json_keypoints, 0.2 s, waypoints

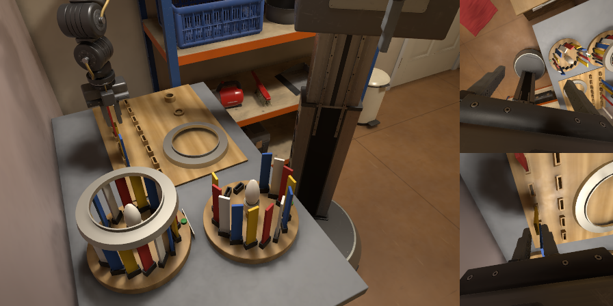R 243 -659 176, 0 0 -100, -58 82 0, 20. L 457 -1 546, 0 0 -100, 0 -100 0, 110. Base. Camera 954 -221 759, -72 -10 -68, -14 99 0
{"right": {"points": [243.0, -658.9, 295.5, 255.0, -675.4, 175.6, 231.9, -642.7, 175.4]}, "left": {"points": [456.6, -1.6, 666.1, 456.8, -66.4, 546.0, 456.6, 63.6, 546.2]}, "base": [0.0, 0.0, 0.000]}

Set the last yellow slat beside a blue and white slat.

{"right": {"points": [243.2, -659.2, 273.2, 255.1, -675.7, 153.2, 232.0, -643.0, 153.2]}, "left": {"points": [457.3, -1.3, 665.9, 457.4, -66.2, 545.8, 457.2, 63.8, 545.9]}}
